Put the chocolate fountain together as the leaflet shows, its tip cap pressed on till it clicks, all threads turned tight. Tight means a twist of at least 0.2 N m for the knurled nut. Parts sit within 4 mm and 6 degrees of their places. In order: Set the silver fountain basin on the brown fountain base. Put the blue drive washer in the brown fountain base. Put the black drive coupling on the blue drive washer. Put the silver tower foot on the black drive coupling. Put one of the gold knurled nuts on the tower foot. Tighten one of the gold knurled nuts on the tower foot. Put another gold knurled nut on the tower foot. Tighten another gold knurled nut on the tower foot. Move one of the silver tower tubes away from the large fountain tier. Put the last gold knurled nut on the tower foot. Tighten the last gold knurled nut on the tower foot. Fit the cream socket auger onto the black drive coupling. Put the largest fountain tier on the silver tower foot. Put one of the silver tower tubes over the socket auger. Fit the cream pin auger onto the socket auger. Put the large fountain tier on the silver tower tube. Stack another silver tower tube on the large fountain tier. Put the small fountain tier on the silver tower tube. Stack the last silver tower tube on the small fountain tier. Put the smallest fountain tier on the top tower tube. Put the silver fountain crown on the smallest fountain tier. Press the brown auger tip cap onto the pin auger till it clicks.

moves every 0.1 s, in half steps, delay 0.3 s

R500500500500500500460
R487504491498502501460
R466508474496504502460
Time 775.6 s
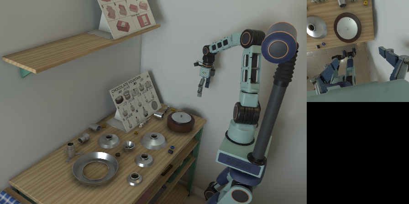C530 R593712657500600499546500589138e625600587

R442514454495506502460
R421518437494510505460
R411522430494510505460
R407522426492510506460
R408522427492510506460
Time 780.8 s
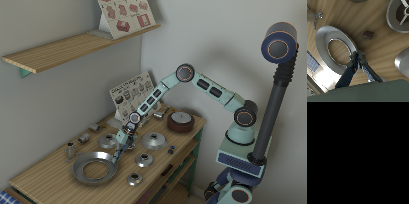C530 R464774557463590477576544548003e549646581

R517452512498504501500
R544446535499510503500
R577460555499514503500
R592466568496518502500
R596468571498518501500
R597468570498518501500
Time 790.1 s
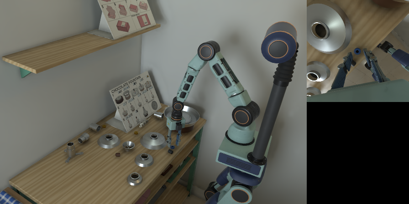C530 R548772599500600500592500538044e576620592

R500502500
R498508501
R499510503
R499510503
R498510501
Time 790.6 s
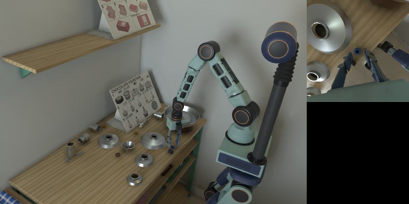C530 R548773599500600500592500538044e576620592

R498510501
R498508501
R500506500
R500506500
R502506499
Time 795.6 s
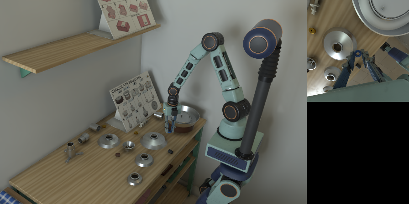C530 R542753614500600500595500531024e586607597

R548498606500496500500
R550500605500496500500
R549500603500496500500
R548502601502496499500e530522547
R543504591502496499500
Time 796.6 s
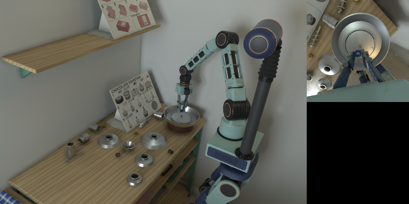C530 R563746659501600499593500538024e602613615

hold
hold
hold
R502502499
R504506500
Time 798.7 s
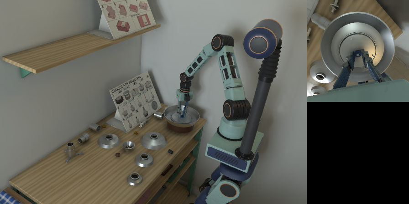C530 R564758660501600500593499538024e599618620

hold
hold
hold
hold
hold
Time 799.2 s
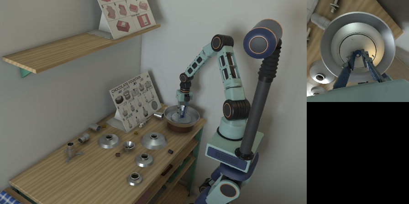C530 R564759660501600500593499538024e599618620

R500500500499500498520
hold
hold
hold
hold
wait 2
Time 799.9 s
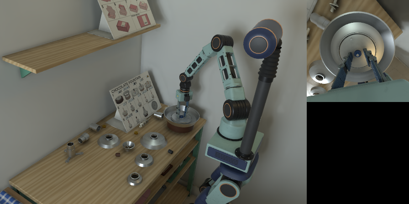C530 R564758660501600499593499538044e599618620

hold
R500474500
R497448495498498501500
R489438463492494498500
R478450430482488492500
R466474405474482487500
R462492389471478484500
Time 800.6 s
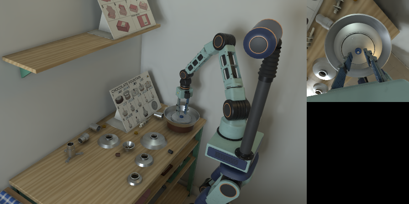C530 R563749657502600497592500540044e601614615

R462500380471478484500
R461500382470478482500e458522511
R462500380469478481500e451530515
R462500384472478481500e442534511
R459500379472478479500e433538507
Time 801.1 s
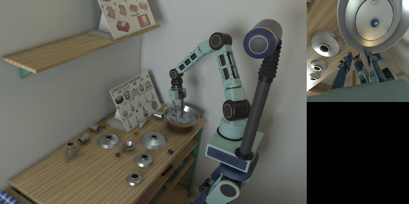C530 R553746627518595475582499557044e592615614

R462504384475480479500e428546505
R466522391477480478500e421560506
R471544409481482481500
R482574446488490491500
R493592479496498497500
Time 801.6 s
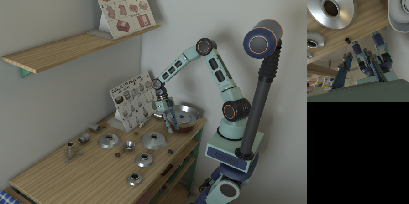C530 R544746599540583460570500571044e578623615

R501580497
R500558500
R499532503
hold
R500500500
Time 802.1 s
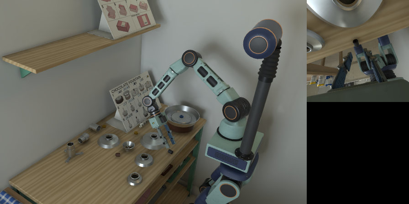C530 R541766589549576458566500575044e561642618

hold
R500502500500500500497
R501516502
R501530502
R500536500
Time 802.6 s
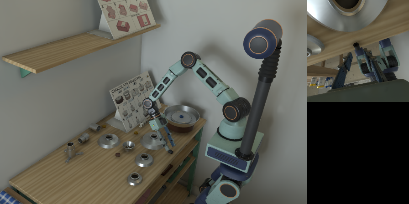C530 R541768589548577458566500575044e560644619

R498530501
R500518500
hold
hold
hold
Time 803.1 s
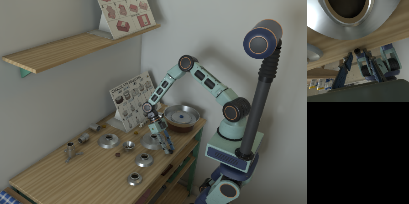C530 R541776589549576457566500575041e557650620

R500500500500500500469
hold
hold
hold
hold
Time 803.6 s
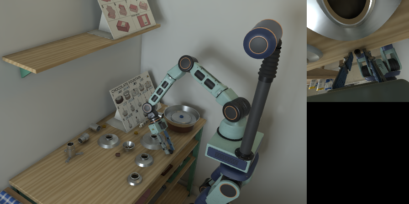C530 R541776589549576458566500575035e557650620

hold
hold
hold
R500474504501502502500e516478505
R501448511505508504500
R505444527515524515500
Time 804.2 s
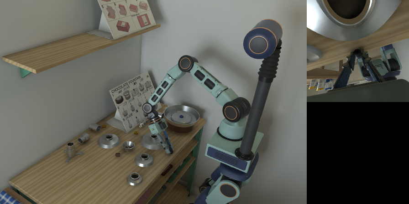C530 R541776589548576458566500575022e557650620

R510454543523540522500
R513456552529548523500
R513456557533552523500
R513454557536552519500
R515454556537550514500
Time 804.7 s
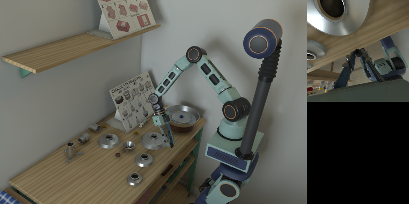C530 R542764596530587460580500559022e574628618

R513456557539548508500
R512458555540548506500
R513462557540550503500
R516468559540550499500
R517476561540550494500
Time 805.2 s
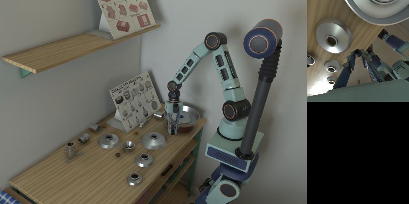C530 R546753610503599483598500519022e587610603

R517482564541550491500
R518488567542550486500e442512452
R519494572540550481500e426528465
R520496574538550477500e413542474
R520498571537550475500
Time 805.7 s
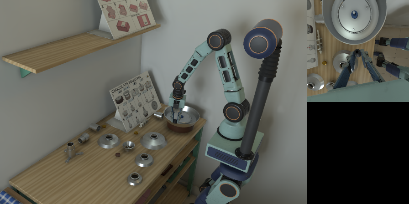C530 R550745626506598519596500472022e583602583

R521498573537550471500
R521500573533548468500
R520504566527546470500
R517510557520540471500
R513526536514526479500
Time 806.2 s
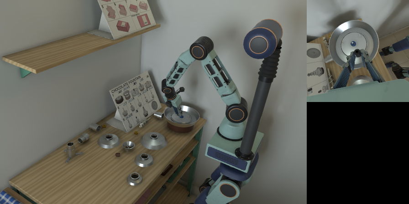C530 R557744647544580540568499427022e556619579

R508538519508512489500
R503526505
R501510502
hold
hold
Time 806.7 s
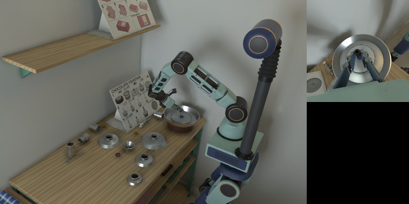C530 R560750658568564535546499411022e543637586

R500502500500502500500
R503504501498502501500
R504506503
R503508501
R500510500
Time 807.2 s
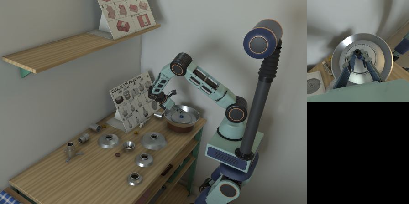C530 R560750658568564535546500411022e543638586

R500512500
R500512500
R500510500
R497512499
R499512498
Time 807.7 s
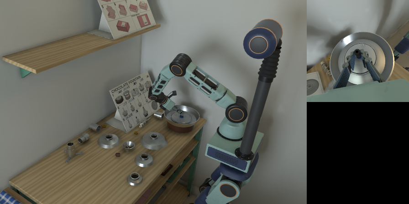C530 R561753659568565535546499411022e542639587

R499512498
R499510498
R497508499
R497510499
R497512499
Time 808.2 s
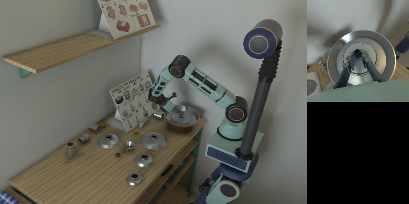C530 R561755659568565535546499411022e541641587

R500500500498500501500
R500500500499500503500
hold
hold
hold
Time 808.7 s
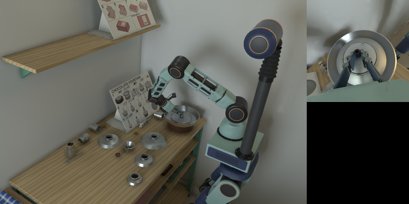C530 R561756659568564535546499411022e541641587

hold
R498502501498500501519
hold
R500500500
hold
hold
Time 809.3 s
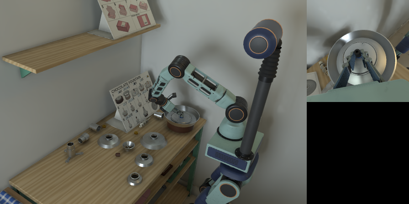C530 R561756659568565535546499411028e541641587

hold
R481484490500498500520
R455468477500494500500
R426460461501478502500
R410464451499460503500
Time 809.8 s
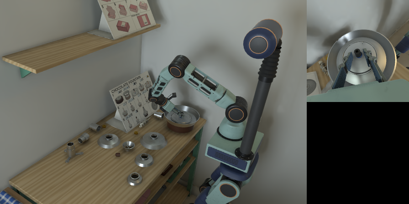C530 R560755658568565535546499411042e541640586

R402466446498452501500
R394466444498450501500
R391470443497448504500e518466440
R394474444497450504500e519470451
R391482441498448501500e514480454
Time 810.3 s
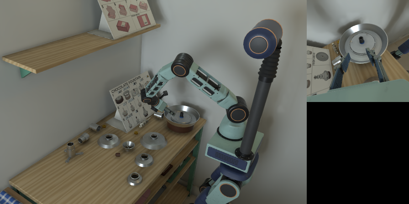C530 R535745645550567555574499433062e543631569

R391488441498448501500
R391494441496448502500
R391498441496448502500
R390502439496448502500
R390504439498450501500
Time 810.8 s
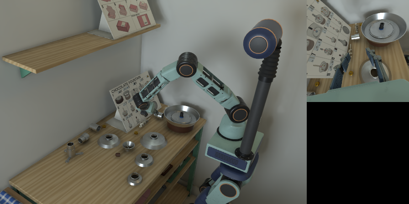C530 R505740630518569570597500476062e547626557

R390506439497450499500
R392508440496448500500
R390506439496448502500
R391506438496448502500
R389506438497448499500
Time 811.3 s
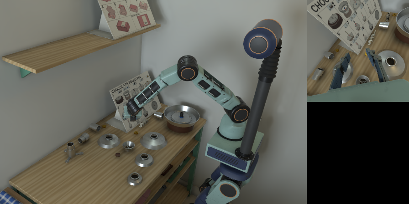C530 R475741613484571568597499523062e546628551

R390506439497448499500e484518520
R390506439497448499500
R392508440497448499500
R390506439497448499500
R391506441497448499500
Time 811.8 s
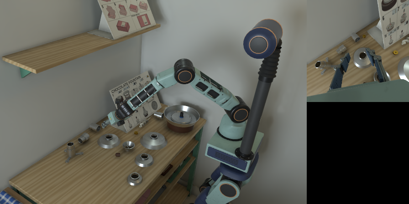C530 R448743598458573554579499562062e543632552

R393508442496448497500
R392508440496446497500
R398510446497452499500
R412514455498458501500
R442530473498472501500
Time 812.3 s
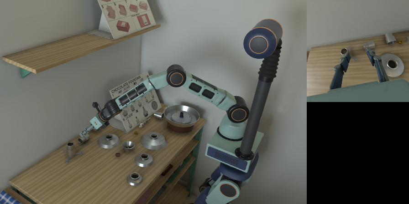C530 R415745579440576524536499593062e534648569

R473538492499486503500
R489528497
hold
R499502503498500501500
hold
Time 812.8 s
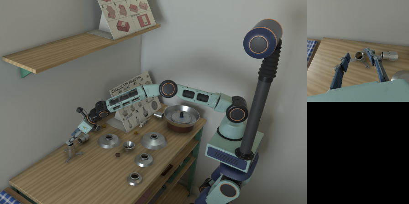C530 R402751572437577510514499599062e529667574

hold
R498518501
R496534505
R497542504
R498534501
